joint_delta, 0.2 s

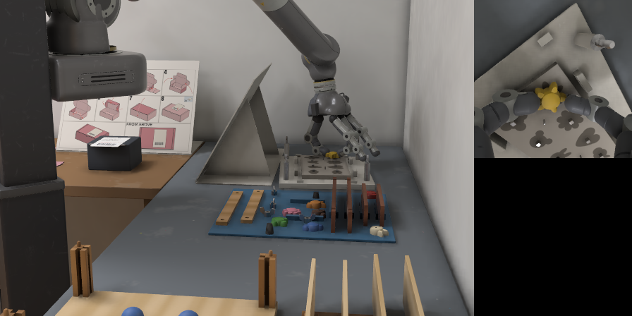R joints -15 70 -16 66 -5 49 67, 759 28 35, 7 -15 -99, 23 -96 16, 28, tips 0 -27 157, 30 110 168, 0 24 160, -30 111 168. Torso joints 866. Base. Camera -451 -1319 453, 54 81 -23, 83 -55 -1

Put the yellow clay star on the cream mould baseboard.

R500501500499500500501498t500500501i500500500m500499500r500500500 B500500500
